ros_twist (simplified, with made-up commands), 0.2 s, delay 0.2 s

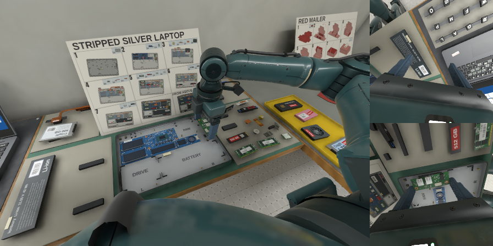R 399 -202 45, 0 0 -100, -100 -5 0, 87. L 369 365 109, -1 0 -100, 61 79 -1, 92. Base. Head -20 46. Camera 105 -27 403, 66 -24 -72, -34 -94 0

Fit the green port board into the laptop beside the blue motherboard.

right_twist: {linear: {x: -0.004, y: 0.003, z: -0.009}, angular: {x: 0.00, y: 0.00, z: 0.00}}
right_gripper: {position: 0.076}
left_twist: {linear: {x: 0.000, y: 0.000, z: 0.000}, angular: {x: 0.00, y: 0.00, z: 0.00}}
left_gripper: {position: 0.092}
cmd_vel: {linear: {x: 0.000, y: 0.000}, angular: {z: 0.00}}
head: {pan: 0.00, tilt: 0.00}
